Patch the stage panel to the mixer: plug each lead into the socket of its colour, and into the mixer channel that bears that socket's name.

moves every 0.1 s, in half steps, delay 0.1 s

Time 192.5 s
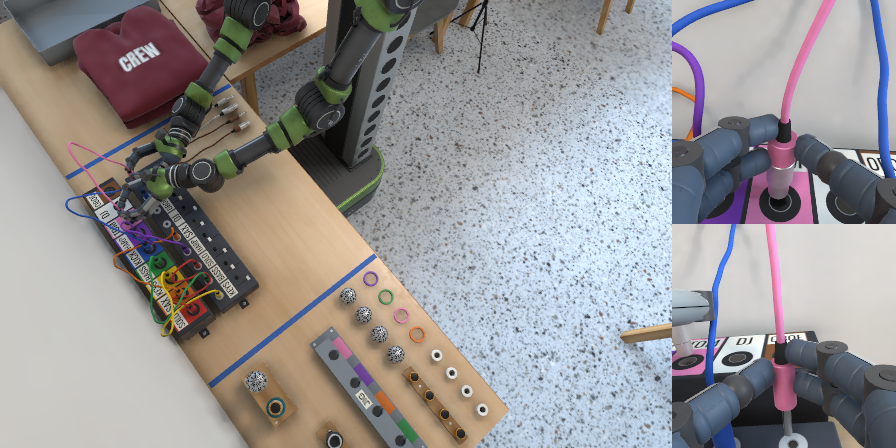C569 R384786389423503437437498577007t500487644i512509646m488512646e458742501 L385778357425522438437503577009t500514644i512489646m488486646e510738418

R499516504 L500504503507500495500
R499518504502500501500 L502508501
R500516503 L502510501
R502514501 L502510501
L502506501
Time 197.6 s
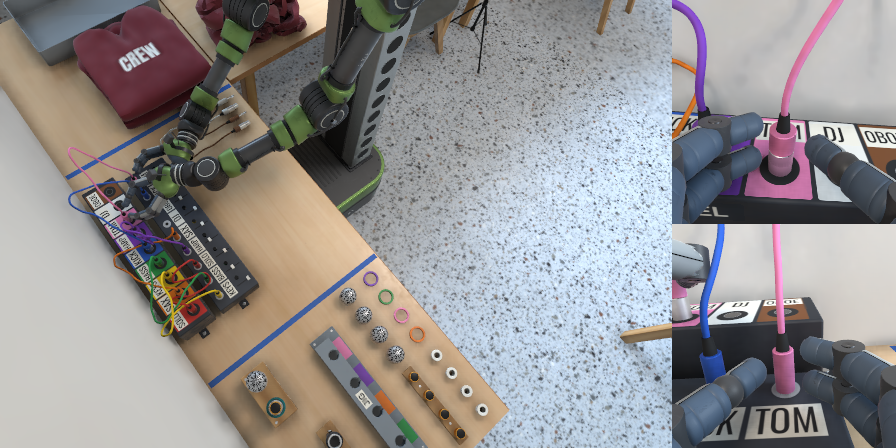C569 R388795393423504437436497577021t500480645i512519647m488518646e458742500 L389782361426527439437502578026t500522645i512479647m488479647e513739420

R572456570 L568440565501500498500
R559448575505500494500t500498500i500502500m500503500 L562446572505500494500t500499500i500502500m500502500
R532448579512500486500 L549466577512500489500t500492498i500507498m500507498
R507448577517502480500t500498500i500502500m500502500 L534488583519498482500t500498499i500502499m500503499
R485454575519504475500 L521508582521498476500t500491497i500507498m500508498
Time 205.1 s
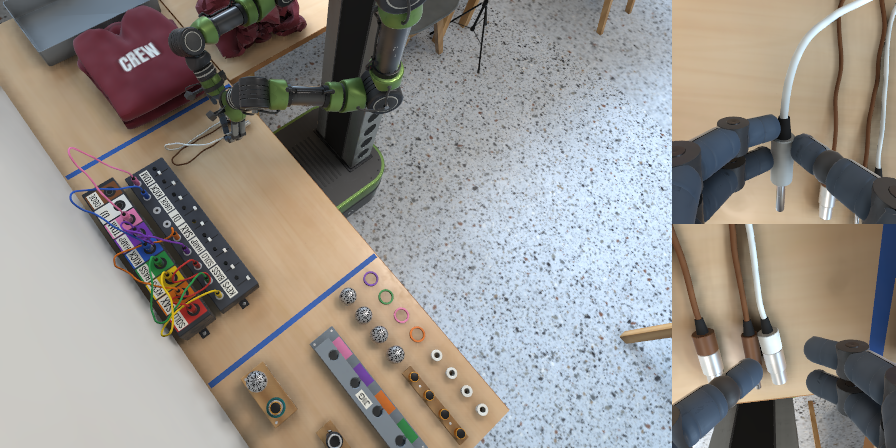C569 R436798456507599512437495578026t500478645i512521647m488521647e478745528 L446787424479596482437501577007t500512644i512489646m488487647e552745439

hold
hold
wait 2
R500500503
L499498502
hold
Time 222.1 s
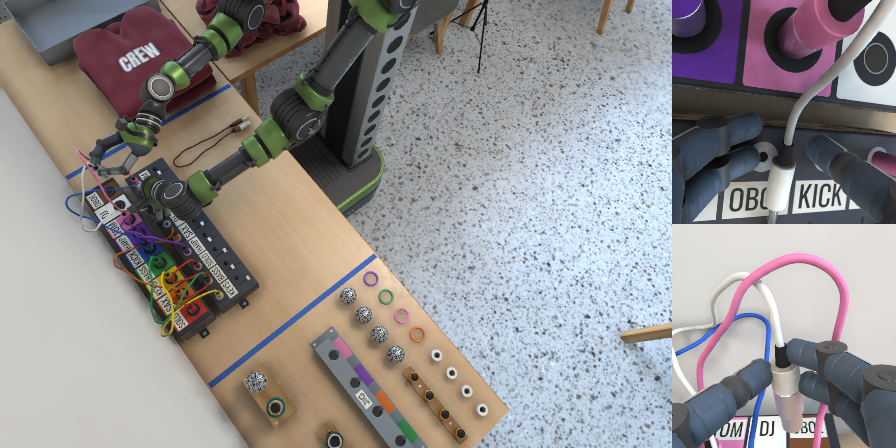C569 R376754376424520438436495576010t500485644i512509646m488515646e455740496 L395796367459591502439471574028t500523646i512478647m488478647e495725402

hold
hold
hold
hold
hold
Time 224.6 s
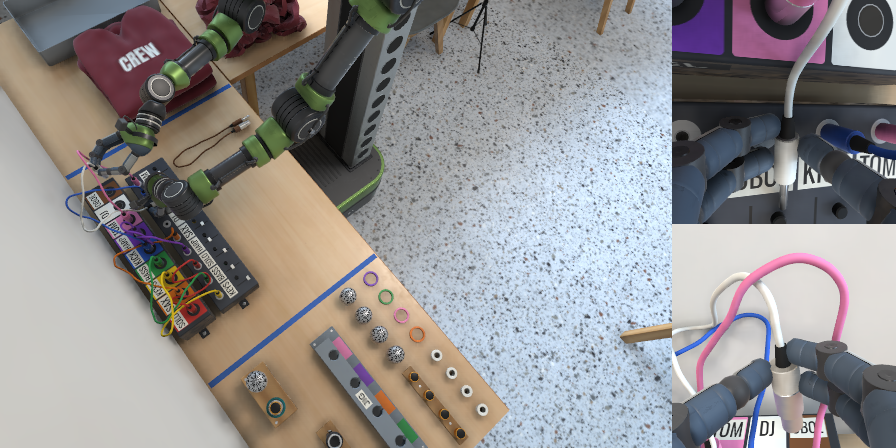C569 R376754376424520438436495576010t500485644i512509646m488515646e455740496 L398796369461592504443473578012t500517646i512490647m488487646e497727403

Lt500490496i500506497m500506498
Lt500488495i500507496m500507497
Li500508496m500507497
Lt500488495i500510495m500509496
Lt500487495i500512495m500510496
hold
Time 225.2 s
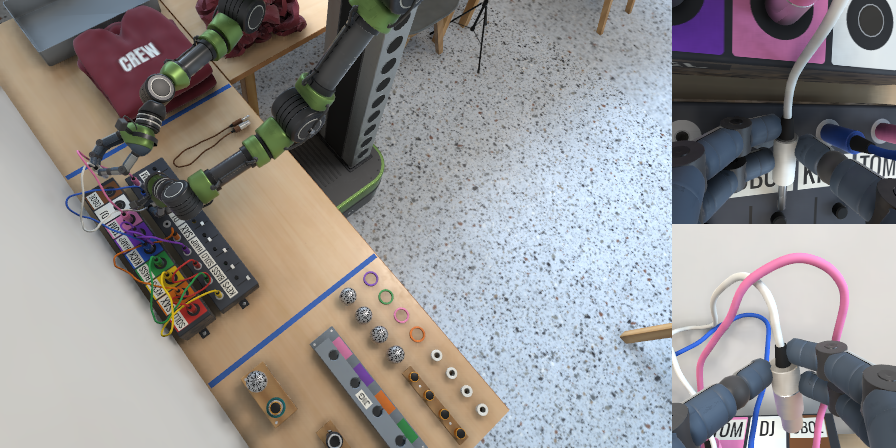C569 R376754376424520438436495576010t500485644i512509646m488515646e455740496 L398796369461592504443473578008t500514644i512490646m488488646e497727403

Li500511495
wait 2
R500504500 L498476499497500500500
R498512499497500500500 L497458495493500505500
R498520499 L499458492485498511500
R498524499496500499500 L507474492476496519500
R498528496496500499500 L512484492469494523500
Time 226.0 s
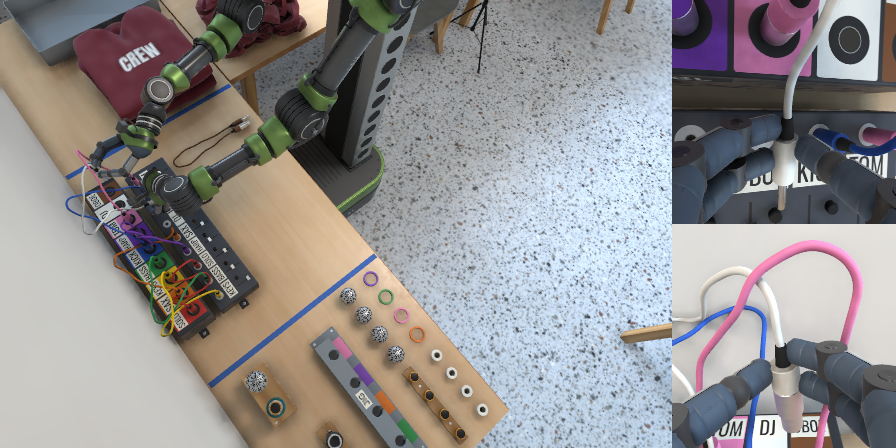C569 R376756375424519437436496576010t500485644i512509646m488515646e455740496 L397790368457590499444475579008t500514644i512490646m488488646e499728405

R495530496494502500500 L515486492466494526500
R495532496494502500500 L516484490465494528500
R495532496 L518482492465492528500
R497532495496500499500 L519478493465492528500
R495532496496500499500 L518476494465492528500
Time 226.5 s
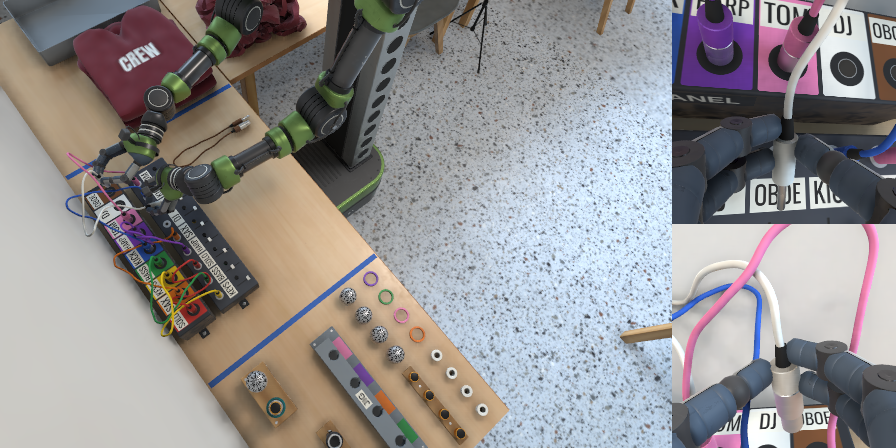C569 R374763374424517437436498577010t500485644i512509646m488515646e454739494 L400787365441577476444483581008t500514644i512490646m488488646e511737414

R497532497496500499500 L518480494465494525500
R497532497496502499500 L516484490465494525500
R498530496496502499500 L515490489465494528500
R498530493496502499500 L512496486465494528500
R502528491 L512500486465492528500
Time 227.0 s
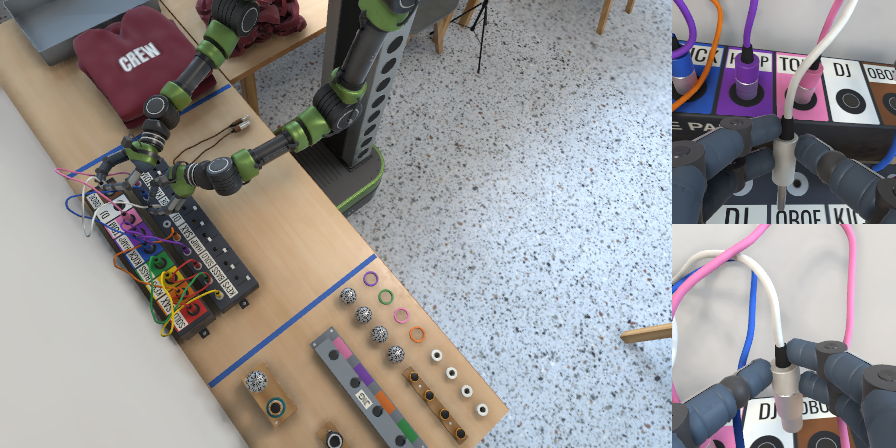C569 R373771373424515437437502577010t500485644i512509646m488515646e451738491 L403783362428554456443492582008t500514644i512491646m488488646e522742422

R506524490497500500500 L513502488466492526500
R510516488 L516500490465492528500
R513514488 L519498493464494527500
R515510486 L521496497465494525500
R515508486 L521498497466494524500
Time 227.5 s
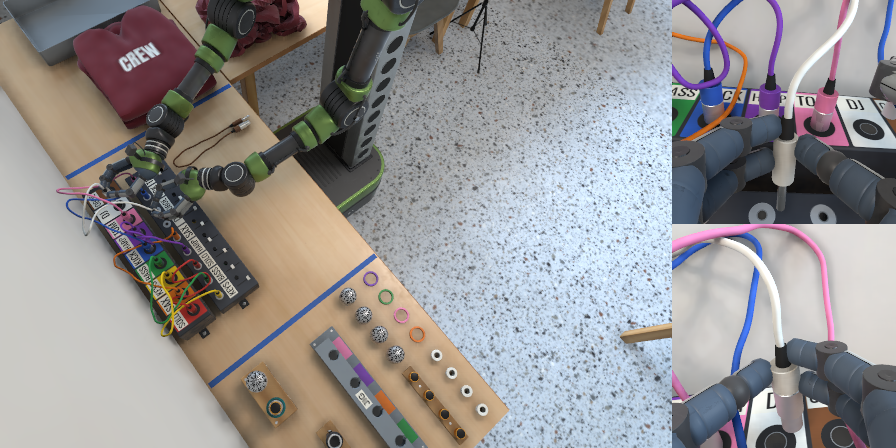C569 R375776370423514437437503578010t500485644i512509646m488515646e450736486 L405783359423525442440500580008t500514644i512491646m488488646e527743425

R515506489 L518512500476494519500
R514506491 L514524502483496514500
R508502494 L509522502
hold
hold
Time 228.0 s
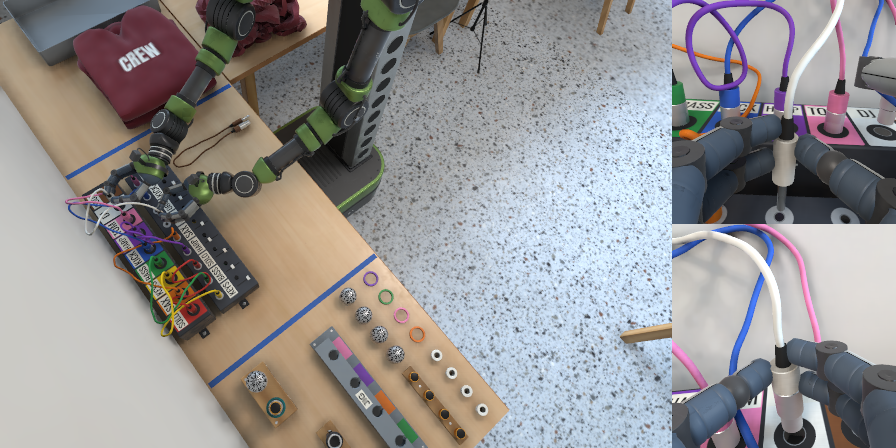C569 R377777367423514437437503578010t500485644i512509646m488515646e449734484 L408786359423507437437504578008t500514644i512491646m488488646e527743426

hold
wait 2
R503504503 L499506502497500503500
R502512504499500502500 L499512502496498505500
R502514504 L499516502
R502512504 L500516500
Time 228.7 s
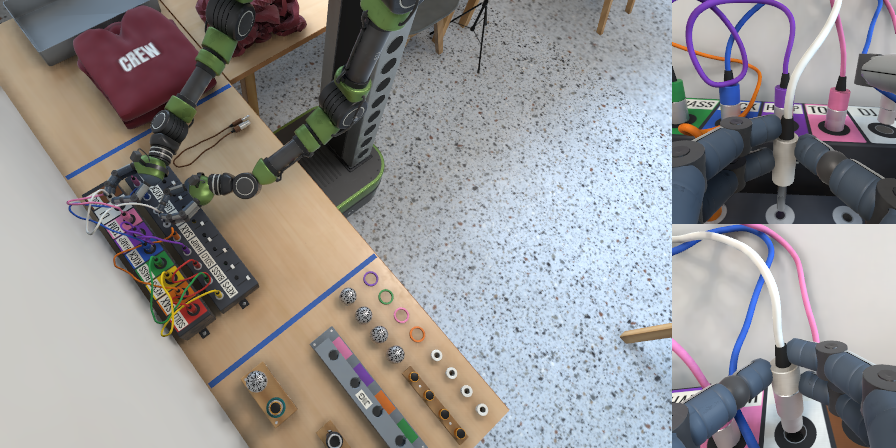C569 R377778367424514437437503577010t500485644i512509646m488515646e449734483 L408787359423505437437504578008t500514644i512490646m488488646e525743425

R502512504 L502514501
R502510504 L502512501
R502506504
hold
hold
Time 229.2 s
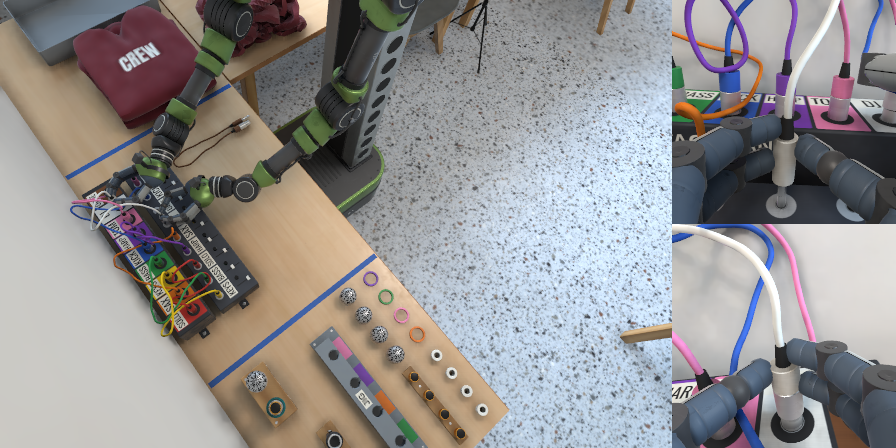C569 R377781367423514437437503577010t500485644i512509646m488515646e448733482 L408790359423504436436504577008t500514644i512490646m488488646e523743423

hold
R502506501 L502508501
R502514501 L502518501
R502520501 L502524501t500488496i500512495m500511496
R502522504 L502524501
R502516504 L502520501t500486495i500514494m500512495
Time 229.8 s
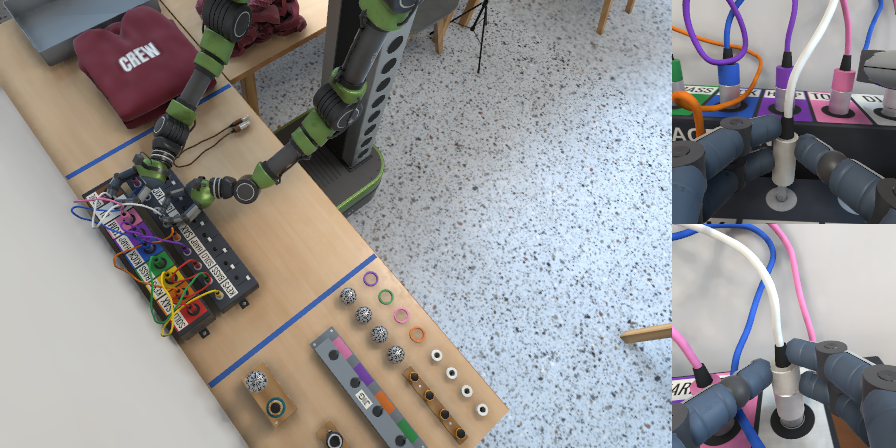C569 R377782367423513437437502577010t500485644i512509646m488515646e447732480 L408792359423504436437504577008t500514644i512491646m488488646e522742422

Lt500484493i500515493m500514494
Lt500482492i500517492m500515493
hold
hold
hold
R502516504 L502518501
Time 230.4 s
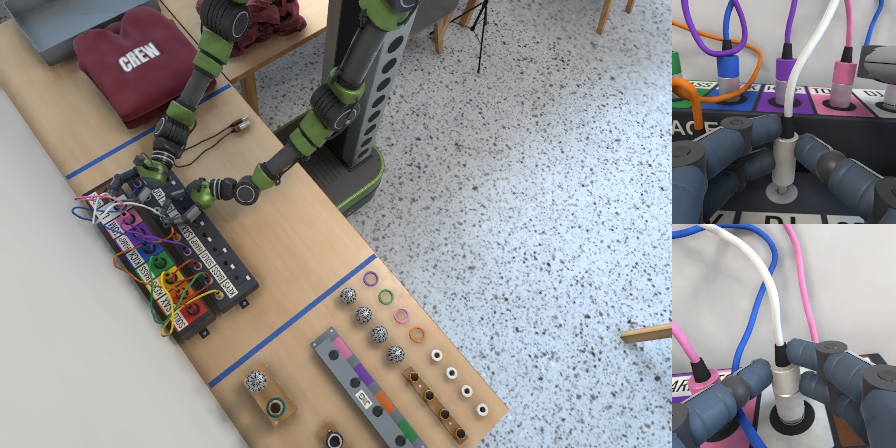C569 R377783367424513437437502577010t500485644i512509646m488515646e446730478 L408793359423503436437504577007t500514645i512491646m488489645e520741421

R502518504 L502526501
R503522505 L502534501
R503522503 L500532500
R503518503501500496500 L502524501
R502516501504500493500 Lt500481491i500516493m500514495
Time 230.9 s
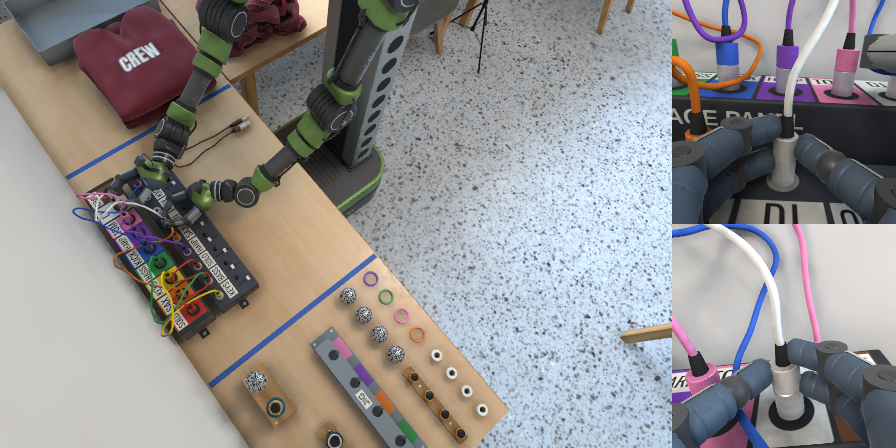C569 R377784367423512437437502577010t500486643i512509646m488515646e445729477 L408796358423503436437504577007t500514645i512491646m488489645e517740419

R500516503
R500516503504502495500
hold
hold
hold
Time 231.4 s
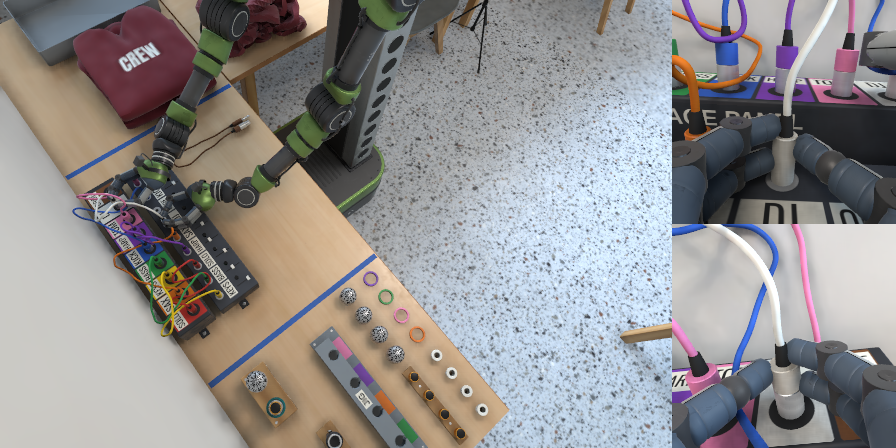C569 R377784367424515437437503578010t500486643i512509646m488515646e446730477 L408796359423503436436504577007t500513644i512490647m488488646e516740418

R502510504500500500500 L502510501
R502504504499500502500 L502502501t500486494i500512495m500511496
R502500504t500511495i500491495m500490496 L502500501t500495498i500504498m500504499
R502498504t500501500i500502499m500499499 L502498501t500501500i500499500m500499500
Rt500493502i500511500m500505501 Lt500502500i500498500m500498500
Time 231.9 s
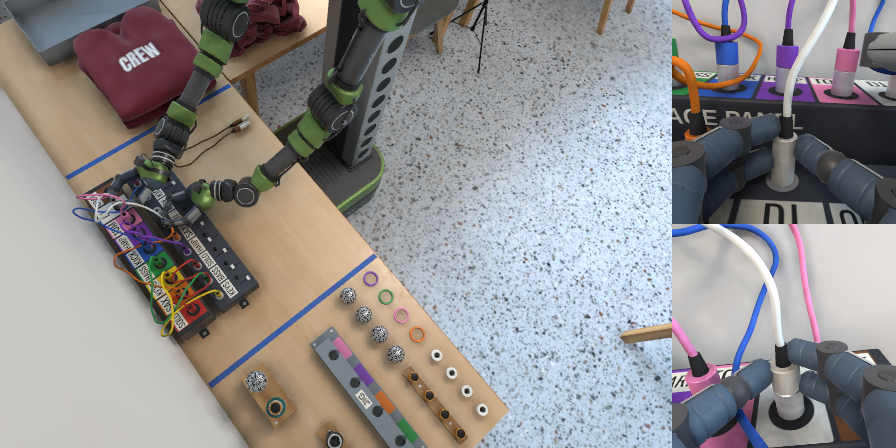C569 R377784367423514437437502577011t500485643i512510646m488515646e446731478 L408796359423504436436504577008t500514645i512490647m488488646e518741420

Rt500492502i500512501m500506501 Lt500503500i500497500m500497500
Rt500492502i500511501m500505501 Lt500504500i500496500m500496500
R503498503497500500500t500495501i500504500m500504500 Li500496500
Rt500497501i500501500m500503500 Lt500501500
Li500495499m500498500
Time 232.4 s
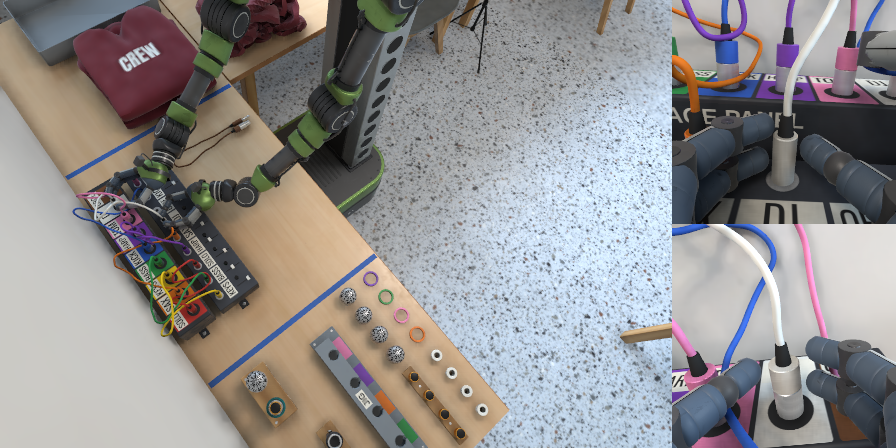C569 R377784367424514437437503577028t500477646i512522647m488521647e447731479 L408796358423504436436504577018t500519645i512485647m488483646e519741420

Lt500500501i500496500
R503498505 L503498505t500501501m500499501
R512494513t500500499 L515494516i500499500
R524490524t500501499 L533490532m500499501
R536486534 L553480546
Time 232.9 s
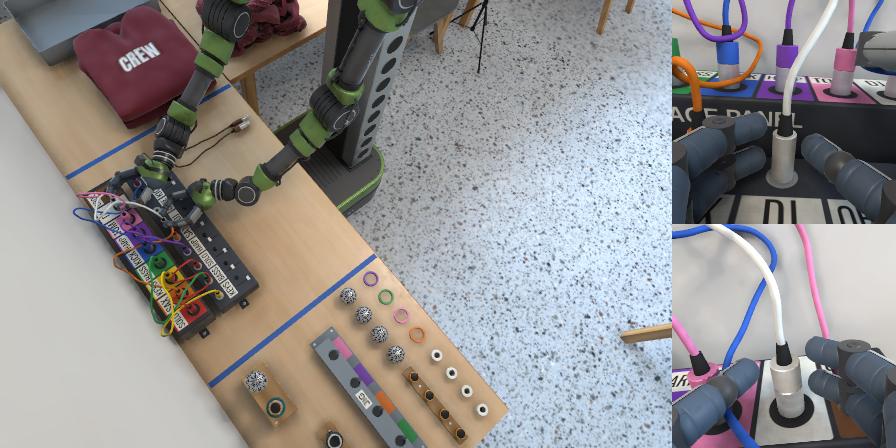C569 R378784368424514437437503577029t500476646i512522647m488522647e447732480 L409796360423505436436504577021t500520646i512481647m488482647e520741421

R546482542t500501500m500500501 L565472559500500500500
R553474549t500501500 L573462571503500497500
R556466554 L572458579505500494500
R556456557501500498500t500502500m500499499 L551468576513500485500
R552452559503500497500t500501500m500499499 L526486568521500476500
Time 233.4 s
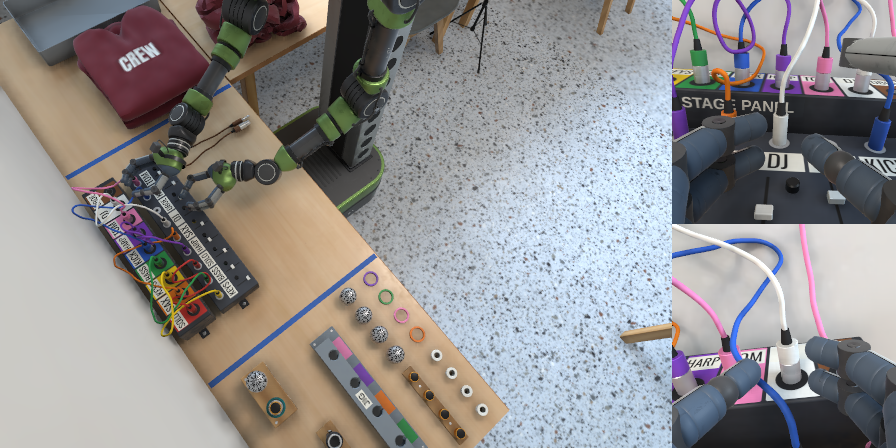C569 R389779377424514437437503577028t500477645i512522647m488522647e457740494 L424790373423509437437504577021t500520646i512481647m488481647e540745435

R540456561507502492500 L505502555524500473500
R526464562509502489500 L498510546525498474500
R515468566513502485500 L493512542525498474500
R506474569519502482500 L495514546526498473500
R501478575521502479500 L497516553529500470500
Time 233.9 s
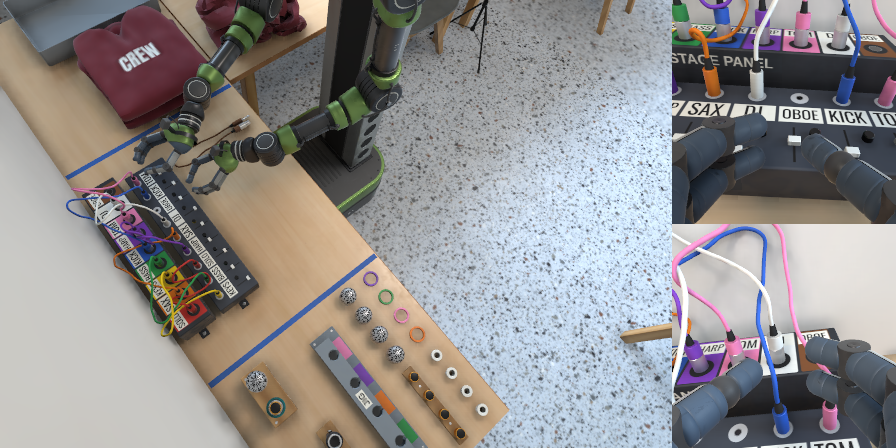C569 R396771389425524438437503578027t500478645i512522647m488521646e467745511 L425791385428535440437504578021t500520646i512481647m488481647e550745441

R497482577524504476500 L501516559530498468500
R497484580524504476500 L504518562530498465500
R497488580524504476500 L509518566530498465500
R501494581524502476500 L512518569530498465500
R504496581524502476500 L515518571532498467500
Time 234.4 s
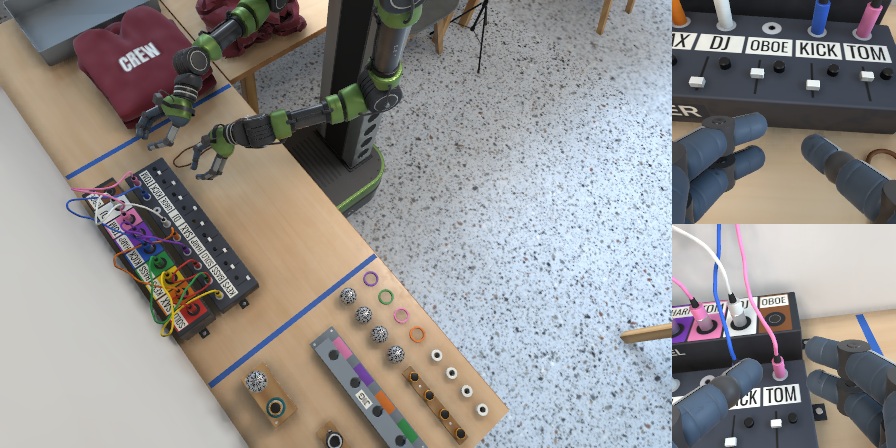C569 R397768406431547445439501579027t500478645i512522647m488521646e472745522 L426795398441563450437503578021t500520646i512481647m488481647e551745440

R506498582524502476500 L517518575532498467500
R509500584524504476500 L520518578533498465500
R510502586522504474500 L523516581531498464500
R513504588522502474500 L523514583530498465500
R515506590524502476500 L524512585532498467500
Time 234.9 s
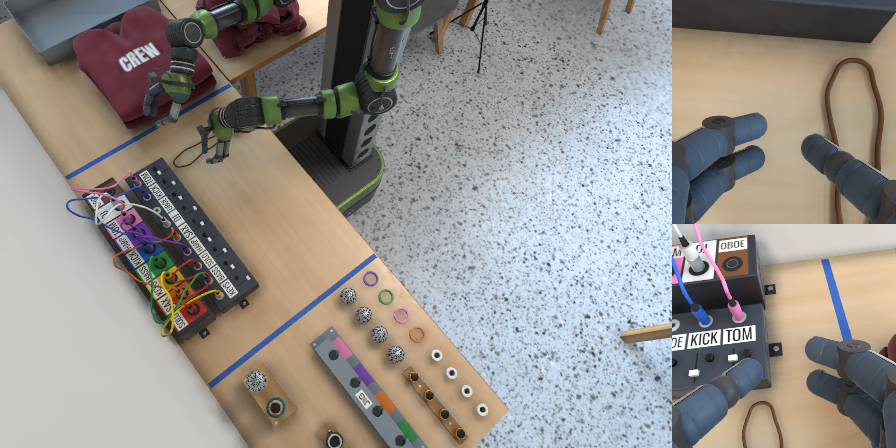C569 R399768425441568456440500580027t500478645i512522647m488521646e477745527 L431800415462586466437502578021t500520646i512481647m488481647e548745438

R515506590524502476500 L527510587532500467500
R518506589524502476500 L529506589532500467500
R518504589522502477500 L529502589532500467500
R519504585522502477500 L530500587530498468500
R520502578520502480500 L530494584529498470500
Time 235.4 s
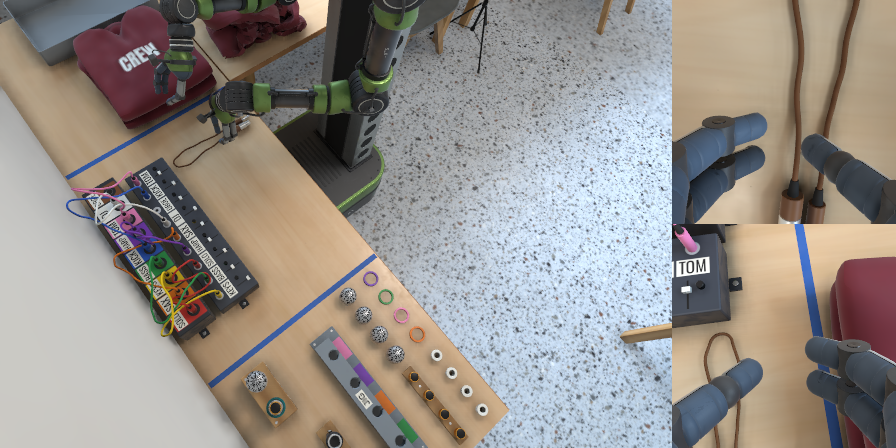C569 R403770445455584469441498581027t500478645i512522647m488521646e481745530 L438802434486598487437502577021t500520646i512481647m488481647e543745437

R517500565517502483500 L528492577525500471500
R514500551513502488500 L523490562521500476500
R510500538511500491500 L516492546516500482500
R506500521505500494500
hold
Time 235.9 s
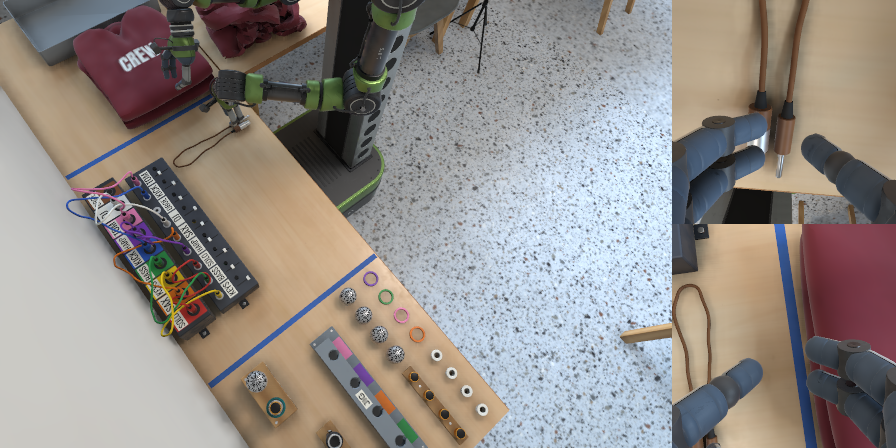C569 R407771457465591478441496581027t500478645i512522647m488521646e484744530 L444801449505600502437502577021t500520646i512481647m488481647e539745437

L503498503
hold
hold
R502500501 L499520504502502501500
L498538506503504500500
L498548506
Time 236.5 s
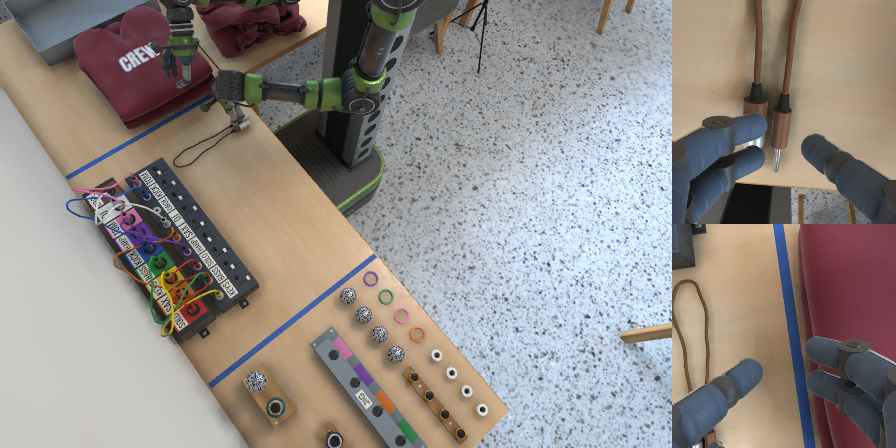C569 R407771457466591479441497581027t500478645i512522647m488521646e484744530 L444802450506600503437501578021t500520646i512481647m488481647e538745437

L499544504
L502536501
L504528498
L507520495
L508514494t500495500i500504500m500505500
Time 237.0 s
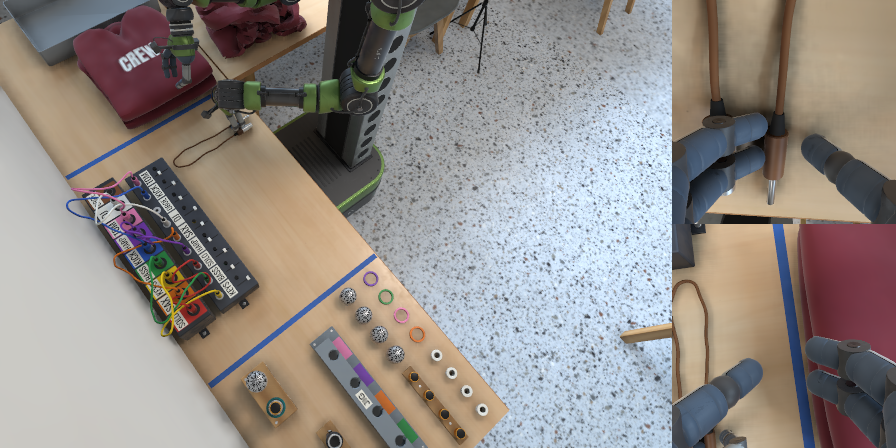C569 R407771457466591479441497581027t500478645i512522647m488521646e484744530 L443811450506600504438501578021t500520646i512481646m488481647e537745437

L508508494500502500500m500506500
L507506495t500495500i500504501m500506500
Lt500494500i500504501m500506500
Li500504501m500506500
Lt500499500i500505500m500501499
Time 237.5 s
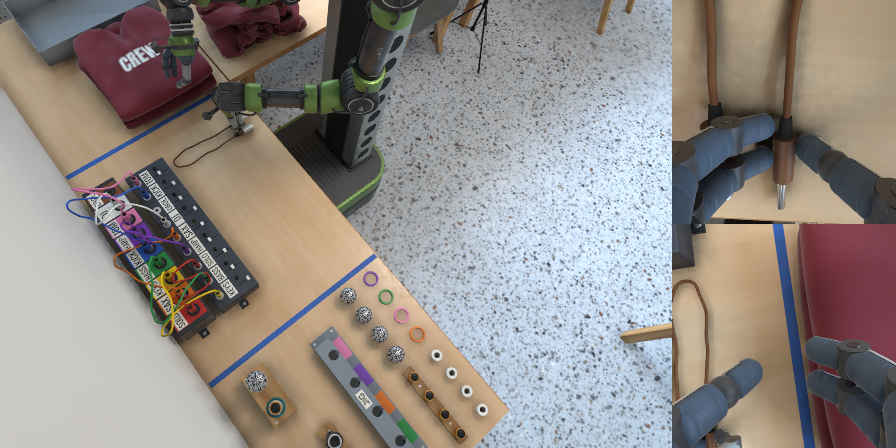C569 R407771458466591479441497581027t500478645i512522647m488521646e484744530 L444811449506600504439500579012t500515646i512486647m488487648e537745436

L504506501500500500500i500506500
Li500506500
Lt500498499i500501499m500503499
Lt500489496i500506497m500509497
Lt500482492i500511495m500514495
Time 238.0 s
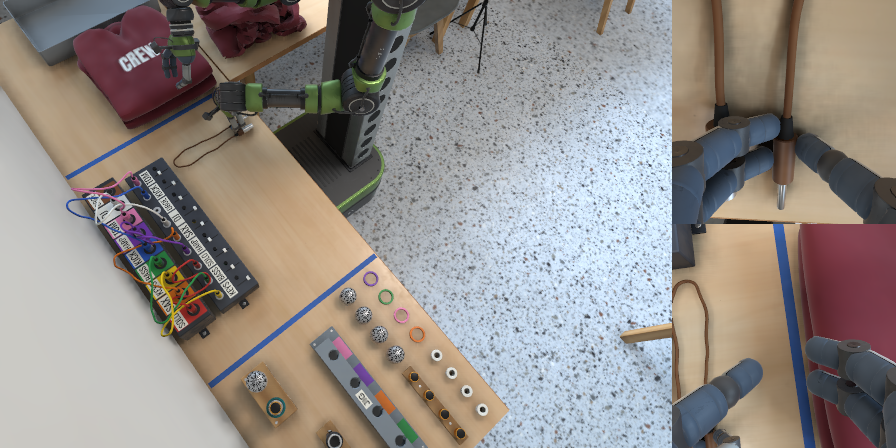C569 R407771457466591479441497581027t500478645i512522647m488521646e484744530 L444811449505600504438500579010t500515646i512489647m488487647e538745436

Lt500478489i500516493m500517493
Lm500518492
L504502501t500481491
L504482501
R506500500501500498500 L505460497500500500500
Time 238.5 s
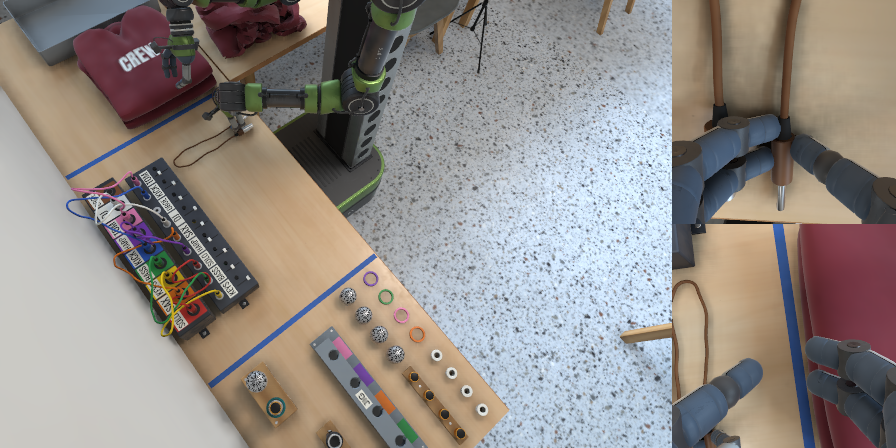C569 R407771457466591479441497581027t500478645i512522647m488521646e484744530 L444811449506600504439501579006t500512644i512490646m488488647e537745436

R522506493505500494500 L508436478496500505500
R541516483510500488500 L517430453492500509500
R566530473517500480500 L528436421487500515500
R584542464521500476500 L534448400484500518500
R595552461524500473500 L539454385482500521500
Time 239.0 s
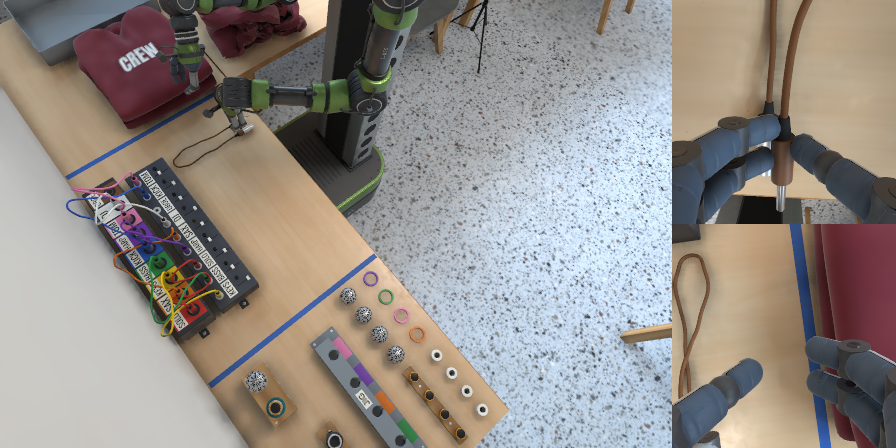C569 R415775454474595485441496581027t500478645i512522647m488521646e482745530 L447799440499600499439500579006t500512644i512489646m488488647e542746437

R598560460523500470500 L538456382480500523500
R598568463523500470500 L539456388482500521500
R595572464522500472500 L537458397483500520500
R590574467521500473500 L529464414484500515500
R582572470519500475500 L522470435487500512500
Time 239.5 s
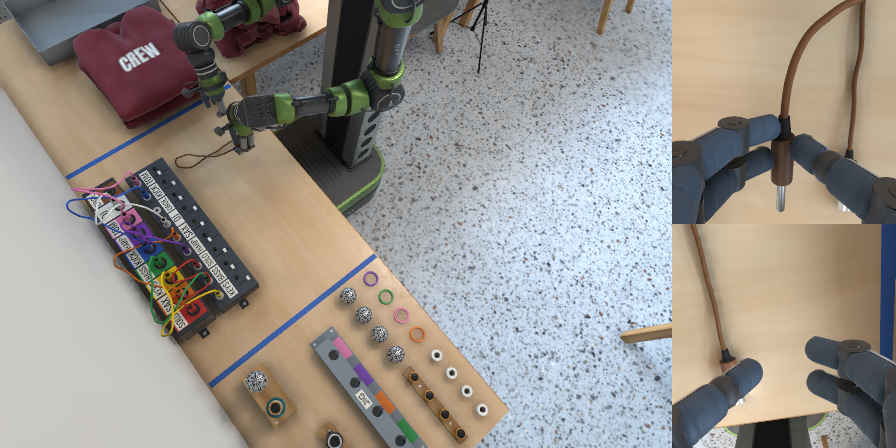C569 R436789445495600503440495580027t500478645i512522647m488521646e477745528 L453789415483598487439500579006t500512644i512489646m488488647e552745440

R565560477516500479500 L513482464
R548546484512500484500
R529526491 L503496497
R515512497
hold
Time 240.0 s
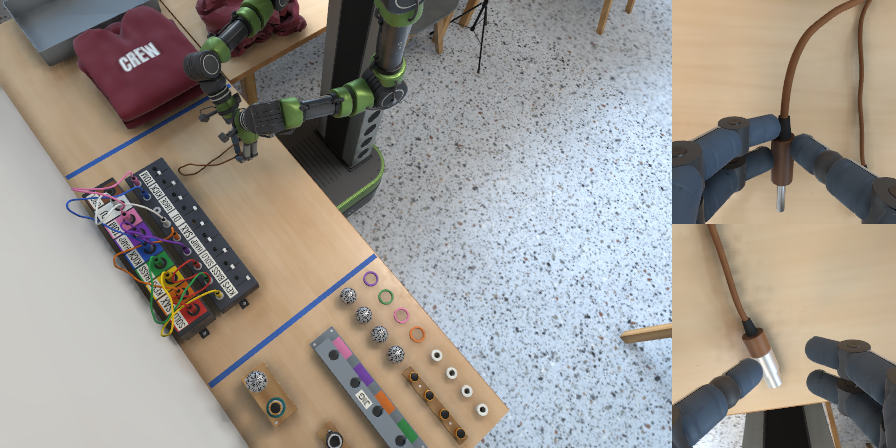C569 R447800440508599512439495579027t500478645i512522647m488521646e473745523 L455786408479596483439500579006t500512644i512489646m488488647e554745442

R502500501
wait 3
L500500500
hold
L500500500
hold
hold
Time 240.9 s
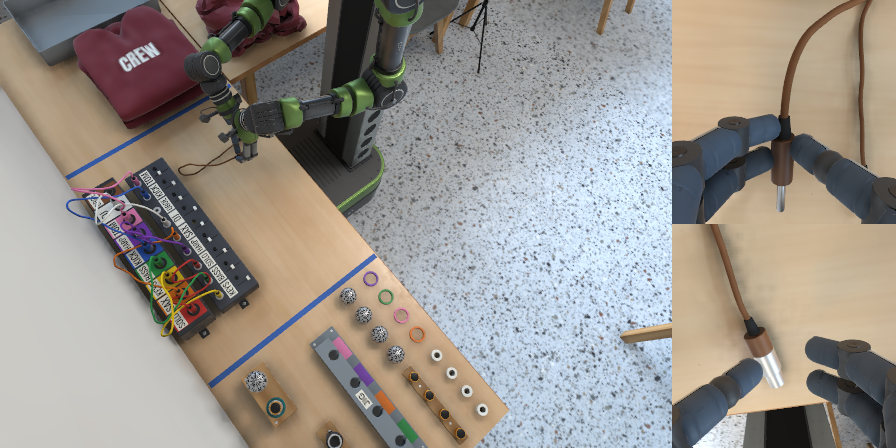C569 R448800440508599512439496579027t500478645i512522647m488521646e473745524 L455786408479596483439501579006t500512644i512489646m488488647e554745442

R505504497500492500500
R509510492500484500500
R513516488500476500500
R515520486500474500500 L502500501
R516522488500474500500
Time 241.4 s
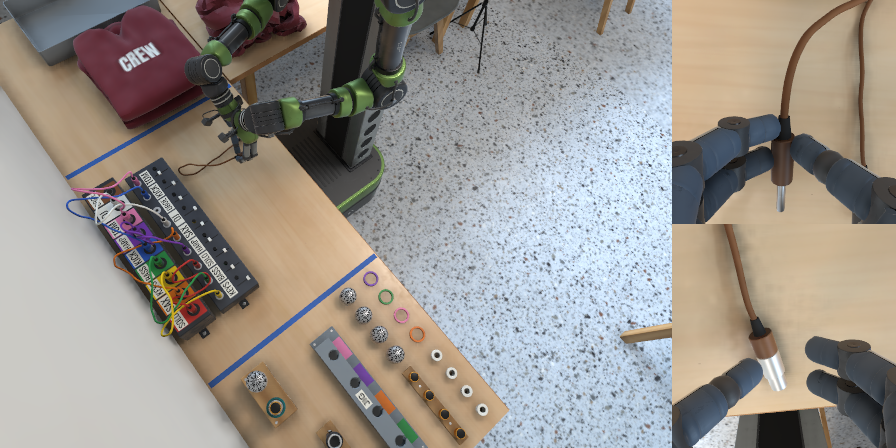C569 R449802439507599513434496575027t500478645i512522647m488521646e472745522 L455787408479596483439501579006t500512644i512489646m488488647e554745442

R515524489498476499500
R509526492498484499500
R505528497
R503528500
R502524501t500504500i500496500m500496500
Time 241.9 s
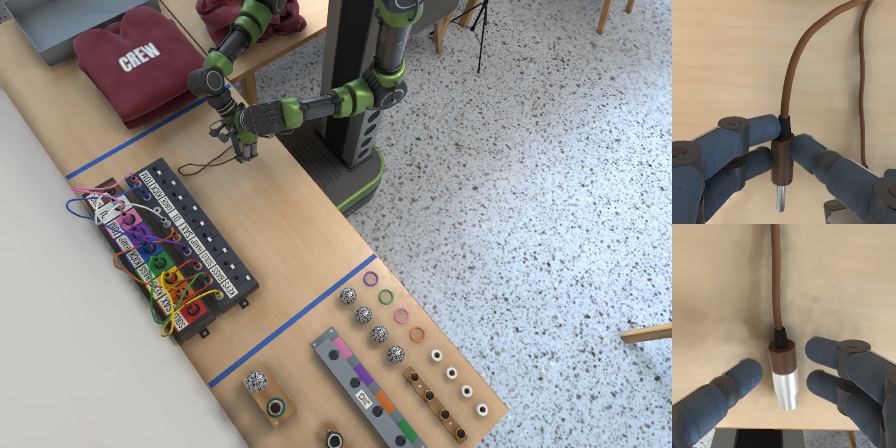C569 R451808437506599513423496564027t500478645i512522647m488521646e471745518 L455787408479596483439501579006t500512644i512489646m488488647e554745442

R502518501t500505500i500495500m500495500
R500510500t500505500i500495500
Rt500505500i500495500m500495500
Rt500505500i500495500m500495500
R500502503t500499500i500495500m500500499
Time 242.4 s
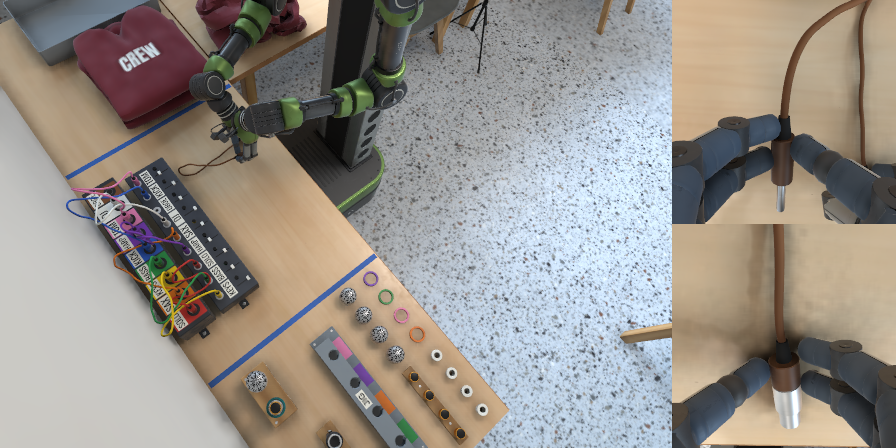C569 R451811436506599513423496564017t500483645i512517647m488517647e470745518 L455787408479596483439501579006t500512644i512489646m488488647e554745442

Rt500499500i500495500m500501500
Rt500506498i500497499m500495499
Rt500515494i500492496m500489496
Rt500522490i500486494m500483494
Rt500521490i500485494m500482493
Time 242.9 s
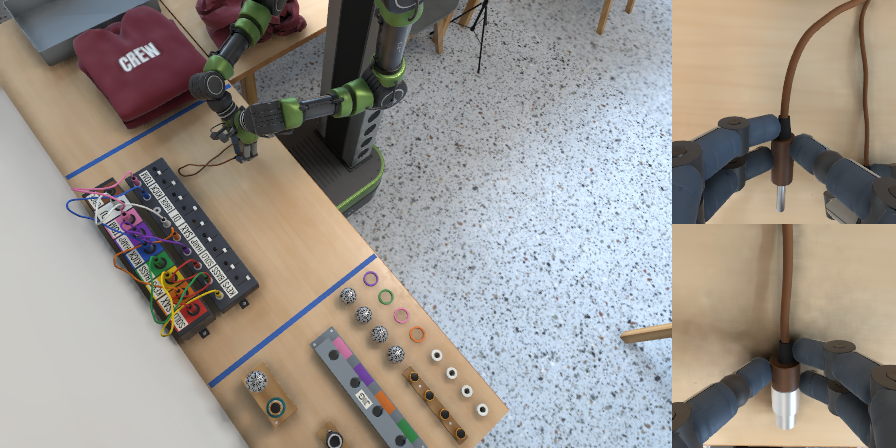C569 R451811437506599513423496564012t500485645i512513646m488515647e471745518 L455787408479596483439501579006t500512644i512489646m488488647e554745442

R502498501t500519491 L502496501499500502500
R502478501i500485494 L503490500496500505500
R502454501499500502500 L503484497492500509500
R496432502493500508500m500482492 L505474494488500514500
R490422502484502515500 L507466492483500517500
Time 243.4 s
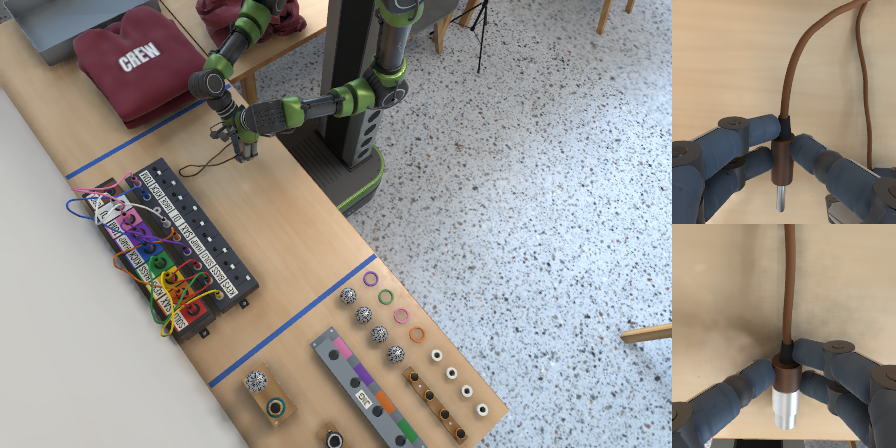C569 R451808437506599513423496564011t500487644i512513646m488515647e471745518 L455785407477595481439501579006t500512644i512489646m488488647e555744443

R482422503476504522500 L509456492480500520500
R477428502469506526500 L511450491478502523500
R473430503467506529500 L509446489476502524500
R473428503465506531500 L506446487476502524500
R472422505464506532500 L500448484476500524500
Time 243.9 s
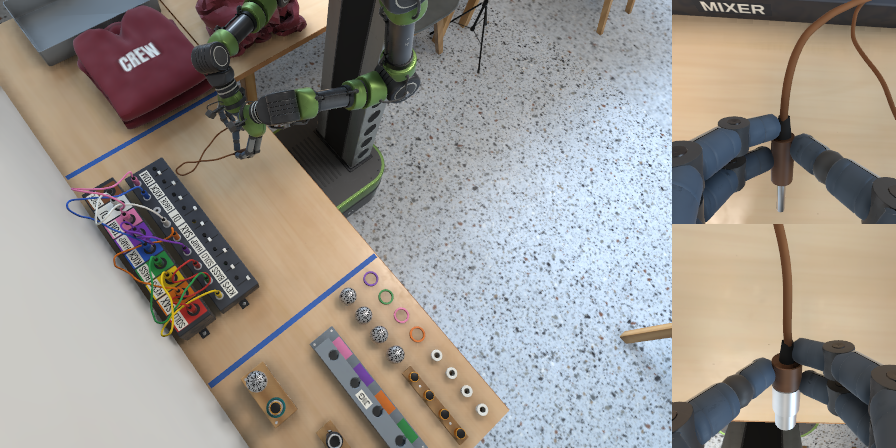C569 R446792436490599496426495567010t500487644i512513646m488515647e475745528 L456776405462587469439502579006t500512644i512489646m488488647e563743448

R473416506464506532500 L493450483478500523500
R469412505465506531500 L486454480479500524500
R466412500465506531500 L480458477479502524500
R455416490465506531500 L473462474478502526500
R446420480467506532500 L464466471476500524500
